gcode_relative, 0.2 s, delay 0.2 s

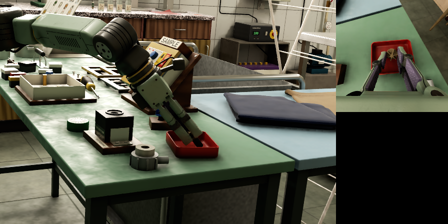R 863 -234 845, 63 -23 -74, -34 -94 0, 27. Base. Camera 317 -1175 1167, 45 86 -25, 89 -45 8

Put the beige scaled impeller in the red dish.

G91 G1 X0.0 Y0.0 Z0.0 A0.0 B0.0 C0.0 S43.9
